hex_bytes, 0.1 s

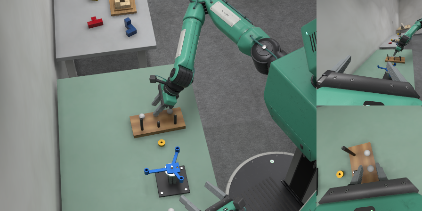R -52 1631 1203, -51 86 -8, -14 1 99, 39. L 81 1351 675, -69 7 72, 68 43 60, 110. Camera 2488, -2 80 60, 100 3 0

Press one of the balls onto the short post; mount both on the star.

7B9801872800800800A56800800800800800800000
